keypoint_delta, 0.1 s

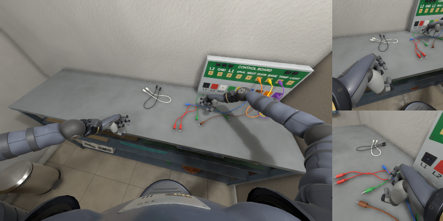R 238 550 452, -50 82 -28, -50 -1 87, 14, tips 17 26 106, 17 67 108, 7 43 74, -10 40 66, -22 39 60. L -194 506 280, 57 82 -8, -14 0 -99, 13, tips 17 -27 107, 17 -67 107, 7 -44 74, -10 -40 66, -22 -39 60. Base. Head -2 52. Camera 596, 0 79 62, 100 0 0

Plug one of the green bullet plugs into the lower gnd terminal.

R499499501504499495498499502t500500500i500500500m500500500r500500500l500500500 L500500500499500496501500505t500500500i501500500m500500500r500500500l500500499 B500500500
